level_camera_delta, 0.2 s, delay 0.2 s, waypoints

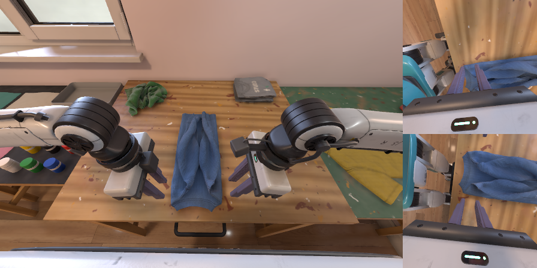R 93 407 147, -25 97 0, 1 0 100, 31. L -114 407 141, 17 99 0, 0 0 100, 31. Base. Camera 1307, 0 77 63, 100 0 0

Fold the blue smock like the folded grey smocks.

R477516491500500500500 L516516495500501500500 B500500500
